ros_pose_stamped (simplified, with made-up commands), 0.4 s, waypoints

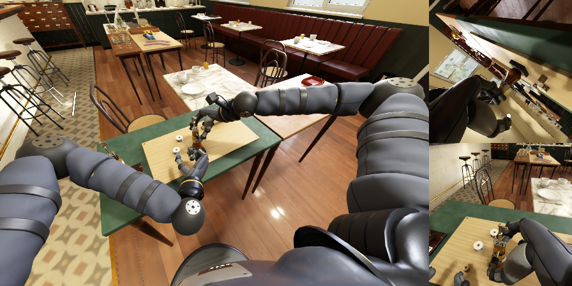R 526 -79 954, -8 56 -82, 99 16 0, 56, tips 15 12 124, 24 82 125, 6 82 126, -10 41 66, -21 39 59. L 444 -16 950, 94 35 -2, -33 88 34, 31, tips 15 -24 124, 24 -70 125, 6 -70 125, -10 -40 66, -21 -39 59. Base. Camera 126 -24 1336, 64 -20 -74, -30 -95 0
right_pose: {position: {x: 0.5265, y: -0.0791, z: 0.9543}, orientation: {x: -0.620, y: -0.726, z: -0.195, w: 0.224}}
right_gripper: {position: 0.0555}
right_thumb: {thumb_x: 0.0150, thumb_y: 0.0115, thumb_z: 0.1243}
right_index: {index_x: 0.0242, index_y: 0.0822, index_z: 0.1255}
right_middle: {middle_x: 0.0062, middle_y: 0.0819, middle_z: 0.1257}
right_ring: {ring_x: -0.0096, ring_y: 0.0405, ring_z: 0.0661}
right_little: {little_x: -0.0210, little_y: 0.0393, little_z: 0.0593}
left_pose: {position: {x: 0.4442, y: -0.0164, z: 0.9498}, orientation: {x: -0.005, y: 0.713, z: 0.243, w: 0.658}}
left_gripper: {position: 0.0310}
left_thumb: {thumb_x: 0.0147, thumb_y: -0.0238, thumb_z: 0.1245}
left_index: {index_x: 0.0237, index_y: -0.0698, index_z: 0.1254}
left_middle: {middle_x: 0.0064, middle_y: -0.0698, middle_z: 0.1252}
left_ring: {ring_x: -0.0098, ring_y: -0.0399, ring_z: 0.0658}
left_little: {little_x: -0.0211, little_y: -0.0385, little_z: 0.0590}
base: {forward: 0.0000, left: 0.0000, turn_left: 0.000}

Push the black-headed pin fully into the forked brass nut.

right_pose: {position: {x: 0.5264, y: -0.0787, z: 0.9527}, orientation: {x: -0.620, y: -0.726, z: -0.195, w: 0.224}}
right_thumb: {thumb_x: 0.0150, thumb_y: 0.0116, thumb_z: 0.1244}
right_index: {index_x: 0.0242, index_y: 0.0824, index_z: 0.1255}
right_middle: {middle_x: 0.0062, middle_y: 0.0829, middle_z: 0.1257}
right_ring: {ring_x: -0.0097, ring_y: 0.0406, ring_z: 0.0656}
right_little: {little_x: -0.0208, little_y: 0.0393, little_z: 0.0594}
left_pose: {position: {x: 0.4441, y: -0.0165, z: 0.9498}, orientation: {x: -0.005, y: 0.713, z: 0.243, w: 0.658}}
left_gripper: {position: 0.0314}
left_thumb: {thumb_x: 0.0148, thumb_y: -0.0238, thumb_z: 0.1245}
left_index: {index_x: 0.0237, index_y: -0.0697, index_z: 0.1254}
left_middle: {middle_x: 0.0063, middle_y: -0.0697, middle_z: 0.1253}
left_ring: {ring_x: -0.0099, ring_y: -0.0398, ring_z: 0.0657}
left_little: {little_x: -0.0211, little_y: -0.0388, little_z: 0.0582}
